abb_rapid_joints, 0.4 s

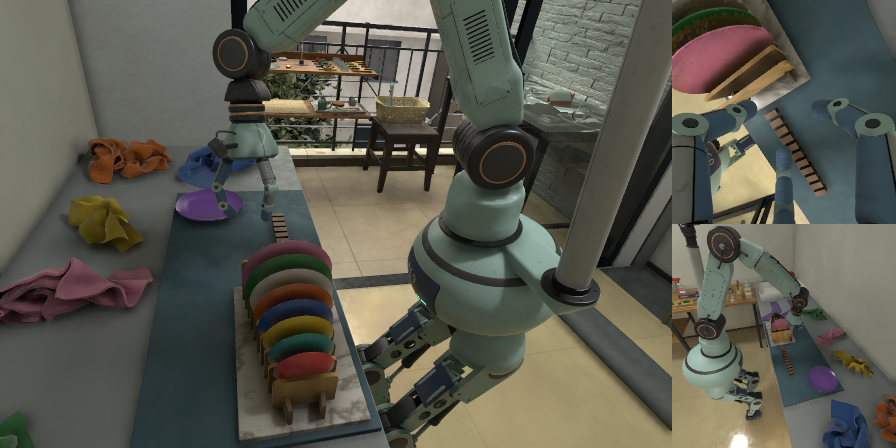R joints 11 13 112 23 55 38, 401 -7 172, -4 31 -95, 43 -85 -29, 60, tips 0 -38 146, 33 19 147, -32 19 146. Torso joints 243. Base. Camera 439 627 548, -24 -81 -53, -97 23 9
MoveAbsJ [11.4,12.6,111.5,23.3,55.1,37.9], vmax, fine, tool0;
g_MoveTo 59.5;
Set_thumb [0.0,-38.0,146.4];
Set_index [32.9,19.0,146.6];
Set_middle [-32.3,18.7,146.2];
Set_torso [243.3];
Set_base [0.0,0.0,0.0];

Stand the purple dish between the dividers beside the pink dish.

MoveAbsJ [16.1,23.2,98.4,16.4,60.3,20.9], vmax, fine, tool0;
g_MoveTo 59.8;
Set_thumb [0.0,-38.1,146.4];
Set_index [33.1,19.1,146.6];
Set_middle [-32.5,18.8,146.1];
Set_base [0.1,0.0,0.0];
